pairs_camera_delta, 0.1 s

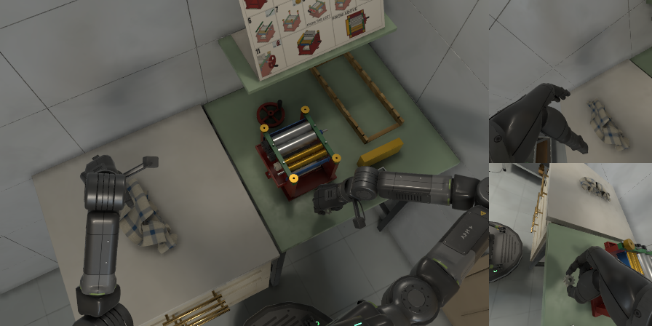R 253 150 1328, 19 42 89, -98 1 21, 7, tips 2 29 122, 17 59 125, 7 45 63, -10 43 56, -22 42 51. L -298 49 1024, 3 42 91, 56 75 -36, 96, tips 15 12 123, 21 -106 124, 4 -106 125, -13 -107 122, -28 -104 102. Base. Camera 1329, -3 -42 -91

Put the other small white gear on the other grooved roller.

R: position x=-24 y=-4 z=-13 rotation rx=+10.3 ry=+10.1 rz=+2.7 grip=-7 thumb thumb_x=+6 thumb_y=+21 thumb_z=-7 index index_x=+3 index_y=-21 index_z=-10 middle middle_x=+0 middle_y=+0 middle_z=+1 ring ring_x=-1 ring_y=+0 ring_z=-1 little little_x=+0 little_y=+0 little_z=+0 | L: position x=+0 y=-1 z=+1 rotation rx=+0.0 ry=+0.1 rz=+0.0 thumb thumb_x=+0 thumb_y=+0 thumb_z=+0 | base forward=+0 left=+0 turn_left=+0.0
